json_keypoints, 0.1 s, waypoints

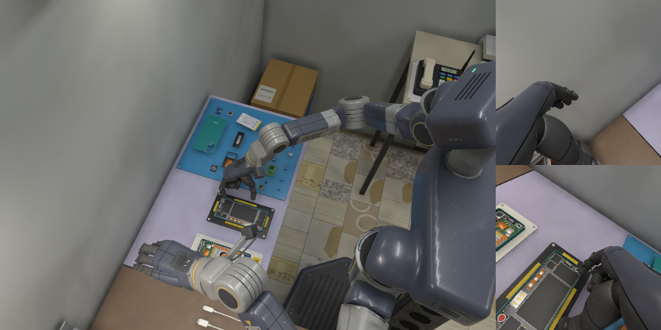R 492 33 862, -24 20 -95, 92 35 -16, 48, tips 15 3 124, 15 90 125, 6 43 74, -10 40 66, -21 39 59. L 452 390 1157, 26 0 -97, -97 0 -26, 96, tips 15 12 123, 21 -106 124, 4 -106 125, -12 -107 122, -28 -104 102. Base. Camera 195 613 2029, 23 -50 -84, -88 -48 4
{"right": {"points": [520.6, 8.6, 976.2, 460.2, 21.0, 867.7, 523.5, 44.7, 856.8], "thumb": [15.1, 3.2, 124.4], "index": [15.3, 90.0, 124.9], "middle": [6.5, 43.3, 74.3], "ring": [-9.6, 40.4, 65.6], "little": [-21.2, 39.1, 59.4]}, "left": {"points": [421.6, 389.8, 1273.3, 396.4, 389.9, 1142.4, 508.5, 389.6, 1172.3], "thumb": [15.1, 12.0, 123.1], "index": [21.1, -105.7, 124.2], "middle": [4.0, -106.2, 125.3], "ring": [-12.5, -106.9, 121.5], "little": [-28.1, -104.4, 102.2]}, "base": [0.0, 0.0, 0.000]}

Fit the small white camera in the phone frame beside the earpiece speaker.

{"right": {"points": [519.4, 8.1, 971.2, 458.8, 16.6, 862.6, 519.6, 45.0, 852.1], "thumb": [15.2, 3.3, 124.4], "index": [15.3, 89.9, 124.9], "middle": [6.5, 43.3, 74.4], "ring": [-9.6, 40.4, 64.6], "little": [-21.0, 39.1, 59.5]}, "left": {"points": [421.5, 388.5, 1273.3, 396.8, 389.5, 1142.3, 508.8, 389.2, 1172.6]}, "base": [0.0, -0.1, 0.000]}
